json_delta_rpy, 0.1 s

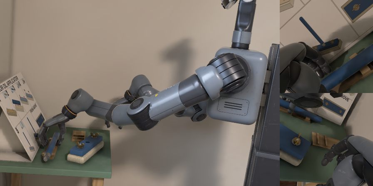R 521 -94 97, -3 0 -100, 99 -10 -3, 22, tips 17 20 123, 26 73 125, 6 44 75, -13 40 67. L 727 77 29, -1 0 -100, -93 -36 1, 36, tips 17 -21 124, 26 -73 124, 6 -73 124, -15 -74 121. Base. Camera 93 1247 527, 23 -95 -19, -96 -26 11

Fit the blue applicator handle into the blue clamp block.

{"left": {"position": {"x": 0.1, "y": -0.2, "z": -2.7}}}
